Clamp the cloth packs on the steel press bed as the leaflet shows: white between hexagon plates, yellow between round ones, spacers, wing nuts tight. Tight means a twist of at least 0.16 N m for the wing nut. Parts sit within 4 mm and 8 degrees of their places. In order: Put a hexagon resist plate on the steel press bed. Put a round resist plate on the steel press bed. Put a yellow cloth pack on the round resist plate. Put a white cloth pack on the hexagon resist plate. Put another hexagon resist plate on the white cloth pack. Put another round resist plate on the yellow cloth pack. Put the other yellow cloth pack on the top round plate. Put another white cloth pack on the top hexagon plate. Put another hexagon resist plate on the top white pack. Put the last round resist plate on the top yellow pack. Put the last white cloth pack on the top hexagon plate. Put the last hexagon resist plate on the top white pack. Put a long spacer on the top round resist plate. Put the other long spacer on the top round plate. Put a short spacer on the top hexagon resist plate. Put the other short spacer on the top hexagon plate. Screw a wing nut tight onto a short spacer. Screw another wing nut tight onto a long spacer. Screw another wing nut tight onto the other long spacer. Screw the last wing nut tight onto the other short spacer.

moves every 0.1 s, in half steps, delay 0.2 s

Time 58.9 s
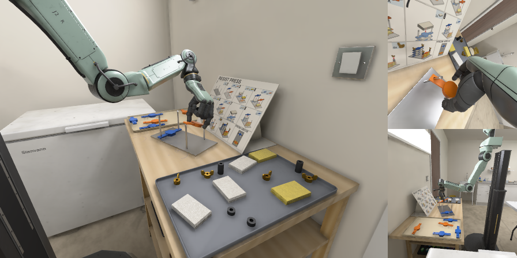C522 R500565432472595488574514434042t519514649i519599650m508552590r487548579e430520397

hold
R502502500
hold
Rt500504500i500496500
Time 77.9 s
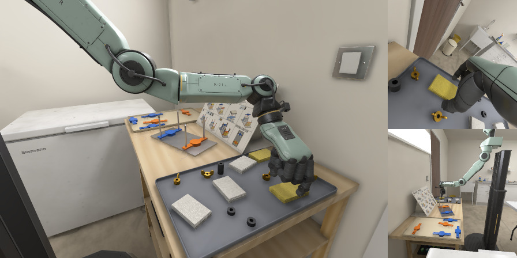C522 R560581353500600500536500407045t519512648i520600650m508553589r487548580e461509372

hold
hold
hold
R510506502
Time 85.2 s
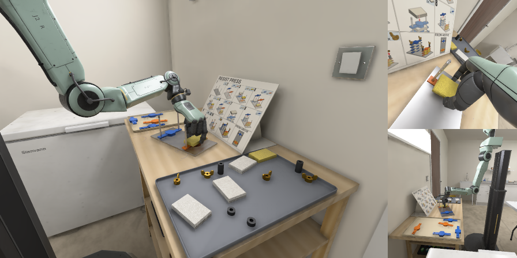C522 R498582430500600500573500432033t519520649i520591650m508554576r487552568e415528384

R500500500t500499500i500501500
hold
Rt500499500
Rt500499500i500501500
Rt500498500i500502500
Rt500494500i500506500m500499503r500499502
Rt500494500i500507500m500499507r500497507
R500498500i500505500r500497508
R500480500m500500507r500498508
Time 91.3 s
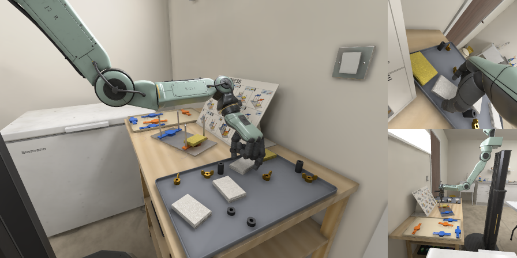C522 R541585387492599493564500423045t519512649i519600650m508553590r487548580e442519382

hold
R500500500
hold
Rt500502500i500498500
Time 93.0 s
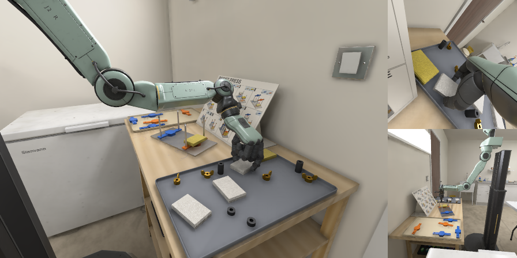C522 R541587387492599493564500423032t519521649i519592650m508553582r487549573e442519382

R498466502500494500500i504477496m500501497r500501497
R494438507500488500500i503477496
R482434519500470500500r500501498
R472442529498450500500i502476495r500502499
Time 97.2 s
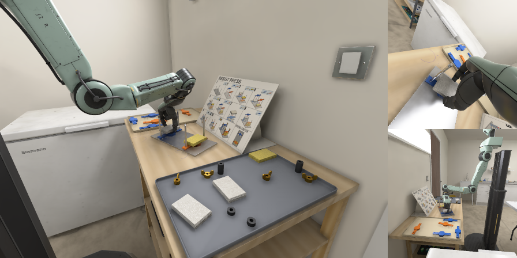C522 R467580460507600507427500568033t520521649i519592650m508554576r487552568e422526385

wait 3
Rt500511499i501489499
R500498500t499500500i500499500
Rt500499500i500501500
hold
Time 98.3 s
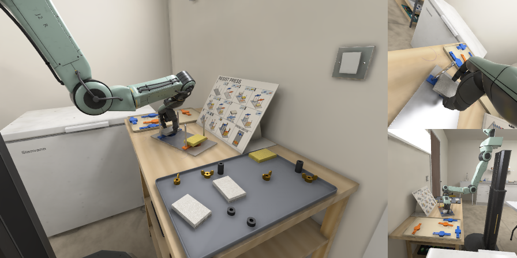C522 R467582460507599507427501568036t520519649i519594650m508554576r487552568e422526385

R500480498t500494500i501505500m500500507r500499506
R500466498t500498500i500501500m500500507r500499506
R500474500i500499500m500500507r500499506
Rm500499506r500498505
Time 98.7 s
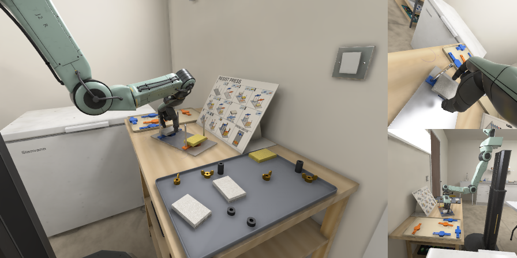C522 R467580459507599507427501568045t519512649i519600650m508553581r487551572e422526385

Rr500498504
hold
R500494500t500502500i500498500m500500501
R500466500t500501500i500499500r500500501
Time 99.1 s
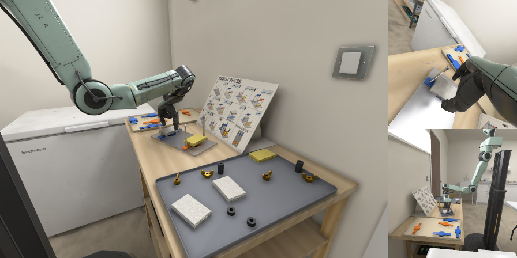C522 R467577459507599507427501568044t519513649i519600650m508552589r487549579e422526385

R499434504t500507500i500493500m500500499r500500499
R490408520500504500500t500501500i500499500m500500501r500500501
R479400543500508500500t500502500i500498500m500500501
R464434576500512502500m500500501r500500501
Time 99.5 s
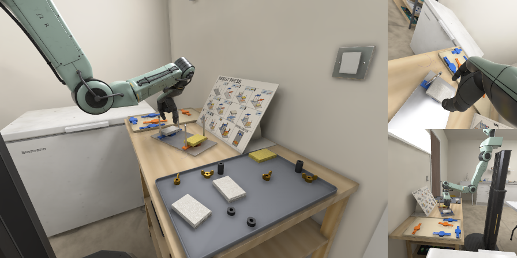C522 R467567460508599507427501569039t520516649i519596650m508552589r487548579e422526385

R452476607500514502500t500501500
R445506619500514500500
R445522619502514500500
R445528617504514501500
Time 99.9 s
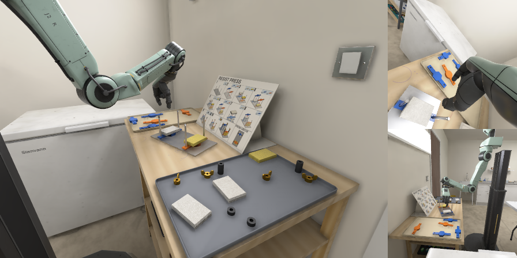C522 R458555479508599506434501575038t519517649i519596650m508552590r487548580e423524393

R446530616504514501500
R445530617502514500500
R445532617502514498500
R445532617504516499500
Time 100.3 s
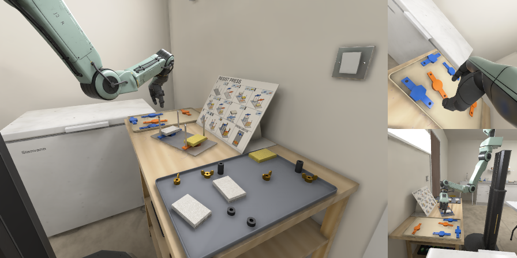C522 R446561504508600505442501582038t519517649i519595650m508552590r487548580e421520404

R446532614504516499500
R453532603504512499500
R460532586504510499500
R473534554504508499500
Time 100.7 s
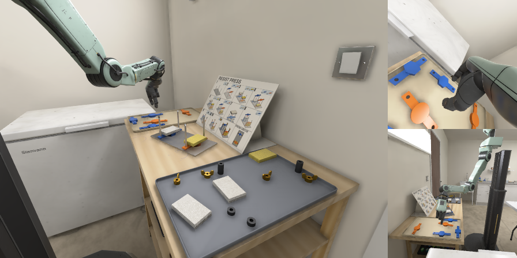C522 R434568529509600503452501588038t519517649i519595650m508552590r487548580e419512420

R487536524504506499500
R497526505
R500512500502502500500
hold
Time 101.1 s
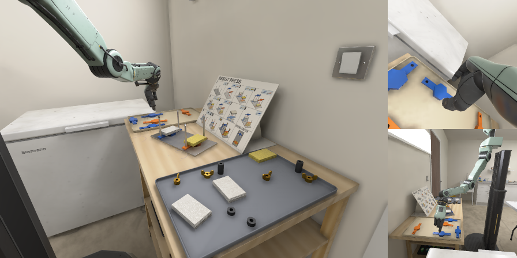C522 R429576539509599504457500590038t519517649i519595650m508552590r487548580e417505430

hold
R500502500
hold
R500500500
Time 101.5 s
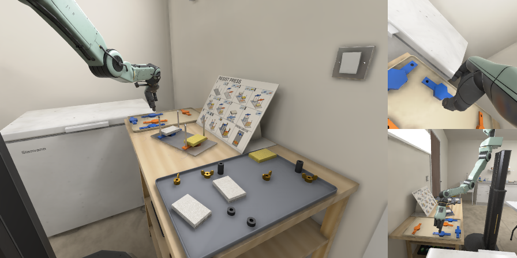C522 R429576539509599504457500590038t519517649i519595650m508552590r487548580e417505430

hold
hold
R502512490497500505500
R504524482495500513500
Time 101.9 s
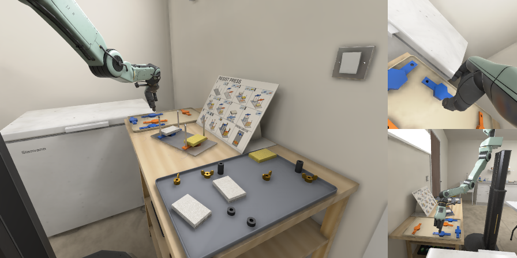C522 R429576540509599505457500590038t519517649i519595650m508552590r487548580e417505430

R504524482495500513500
R505518487496500509500
R502518492497500505500
R499518496
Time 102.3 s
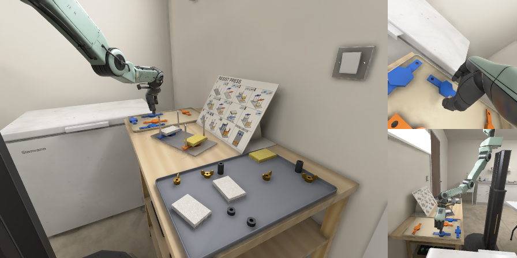C522 R429581536502600501457500590038t519517649i519595650m508552590r487548580e419504431

R498514498
R500508500
R503504496
R506502489
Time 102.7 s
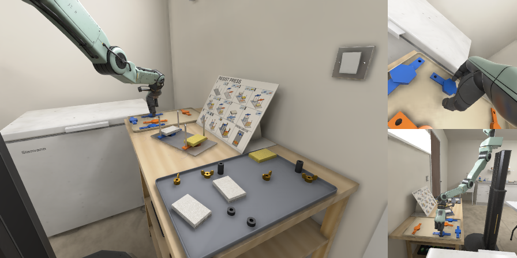C522 R429584535500600500457500590038t519517649i519595650m508552590r487548580e420503432

R507502487
R505500487i500499500
R501496494501500494500i500498500
R497490504504500489500i500498500
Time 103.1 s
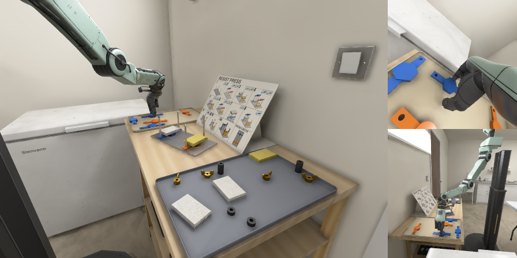C522 R430584534500600501457499590038t519517649i519597650m508552590r487548580e420504430

R491486513505500487500
R489484516504500489500
R491490513504500493500
R497496505
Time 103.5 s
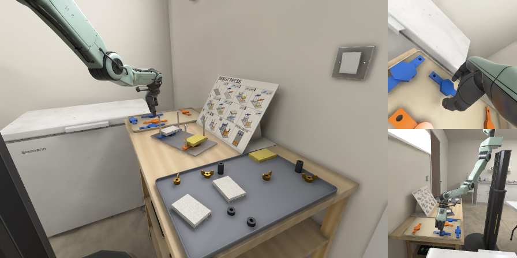C522 R430582535507600504457500590037t519517649i519595650m508552590r487548580e418507427

hold
hold
hold
hold
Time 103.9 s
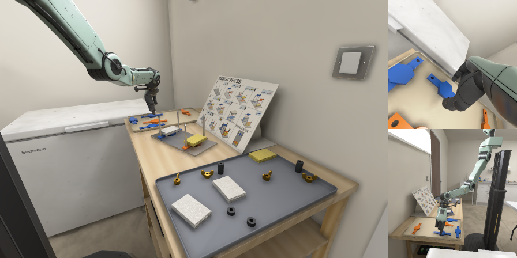C522 R429581536510599505457500590037t519517649i519595650m508552590r487548580e416508427

hold
R498508502500508500500
R496516501500516500500
R496520499
R498520500500504500500
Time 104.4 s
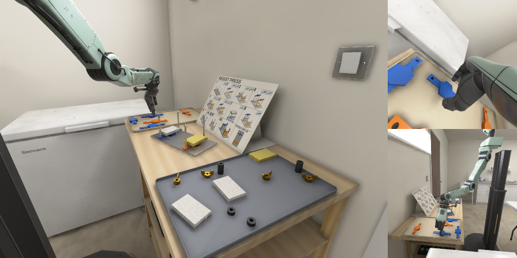C522 R429582536510599504461500592037t519517649i519595650m508552590r487548580e416508427

R500518500
R500514500
R502506500
hold
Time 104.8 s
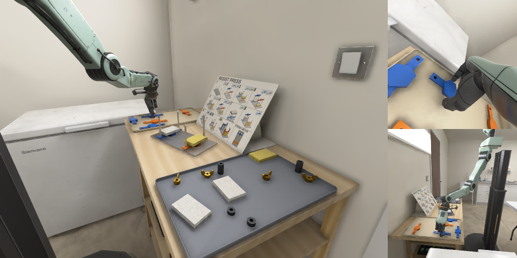C522 R428587536510599503465500594037t519517649i519595650m508552590r487548580e415508427

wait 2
Rt500503500i500496500
Rt500506500i500493500
Rt500510500i500490500
Rt500510500i500495500
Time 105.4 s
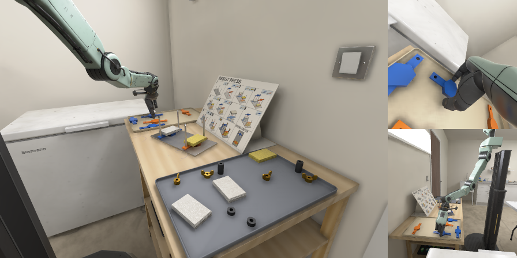C522 R428587536510599504465500594035t519518649i519593650m508552590r487548580e415508428

Rt500504500i500494500
Rt501503499i501493499m500500499r500500499
Rt501513497i502483497m500500497r500500497
Rt502524494i504474493m500499496r500500496
Rt502526494i504474493m500500496
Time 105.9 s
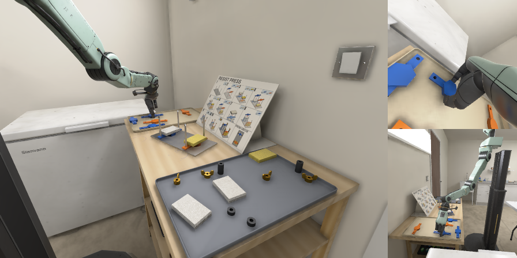C522 R428587536510599504465500594027t519524649i519588650m508552590r487548580e415508428

Rt502527493i505472492m500500496r500500496
Rm500500496
Rt502527493m500500496r500500497
Ri503472492m500500496r500501497
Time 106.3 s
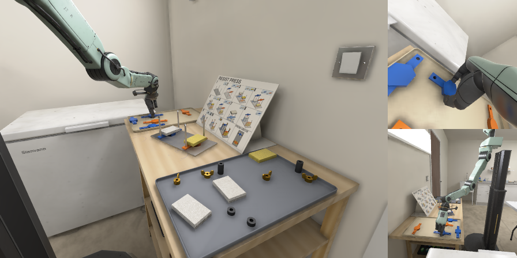C522 R428587536510599504465500594025t520525648i520586650m508552584r487548575e415508428

R500482498
R501450496500498500500i503473493m500500496r500501497
R510428482500496500500t502526494i504474493r500501497
R521430455500490500500
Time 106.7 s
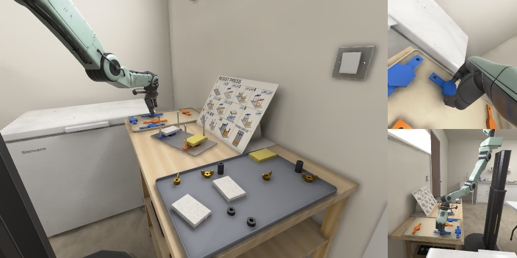C522 R428584536510599504464500593025t520525649i519586650m508552579r487549571e415508427

R532438435500486500500t502524495i504475494m500502498r500501498
R541446417500484502500t502523495i504476494r500502499
R551454398498482502500
R556458387498482502500t501522495i503477494
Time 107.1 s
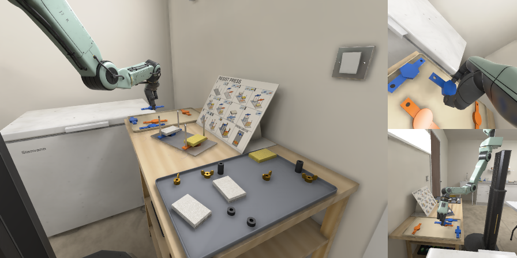C522 R433571528510599505458499591025t520525649i519586650m508553576r487550568e416514418

R558458385498482502500
R558458385496480501500
R558462385496480499500t502522495
R558472385496480499500
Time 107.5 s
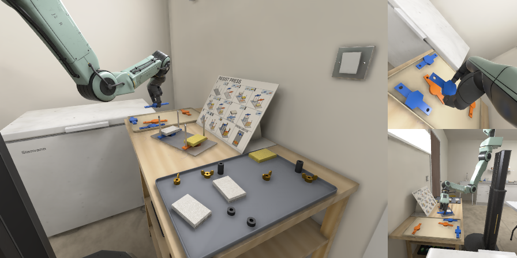C522 R444561504509599507447498585026t520525649i519586650m508554575r487552568e419521403

R558484383496480501500
R556494387498482502500
R552502396498484502500
R541502421496488501500
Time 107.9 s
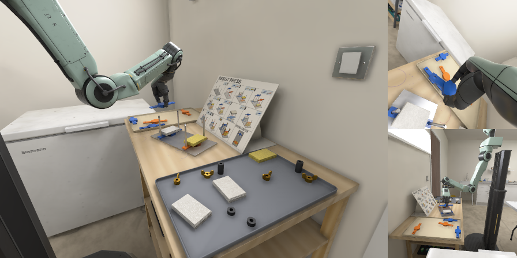C522 R459555476508599509433499574026t520525649i519586650m508554575r487552568e422524393

R527502446496490499500
R514502470
R507500487
hold
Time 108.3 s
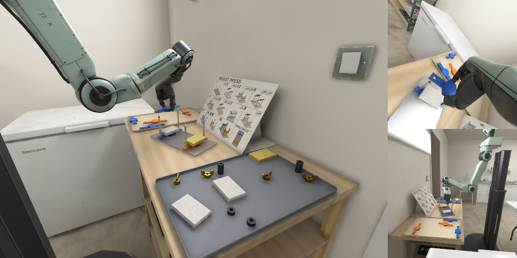C522 R466555461507599509427499569026t520525649i519586650m508554575r487552568e425525387

hold
hold
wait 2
R500510500
R500520500500498500500
